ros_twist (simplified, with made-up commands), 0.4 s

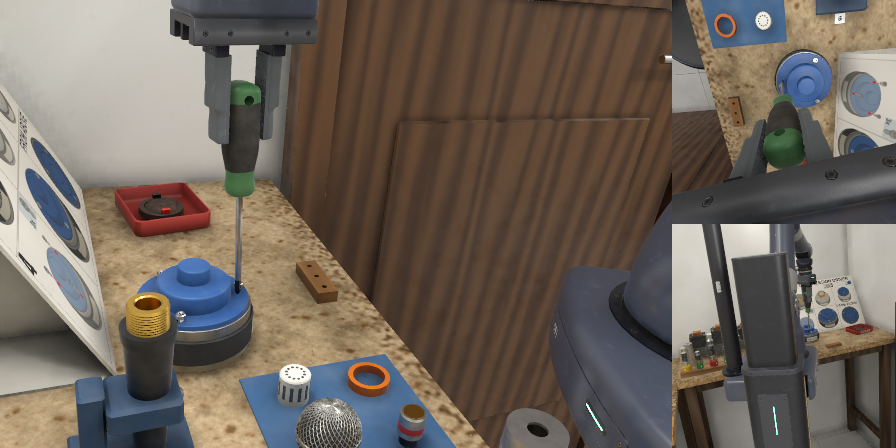R 483 -56 218, 0 0 -100, 80 60 0, 31. Camera 401 496 392, -1 -91 -42, -99 -3 11

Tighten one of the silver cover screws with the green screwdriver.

twist: {linear: {x: 0.002, y: -0.002, z: 0.000}, angular: {x: -0.01, y: 0.00, z: -0.77}}
gripper: {position: 0.022}
